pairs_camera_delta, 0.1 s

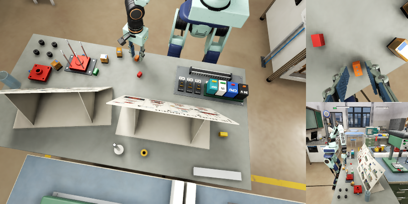R -83 -240 899, -6 37 93, -88 -45 13, 38. Base. Camera 778, 5 -39 -92

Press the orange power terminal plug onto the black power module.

position x=-1 y=+5 z=+13 rotation rx=-0.1 ry=-0.1 rz=+0.0 | base forward=+0 left=+0 turn_left=+0.0
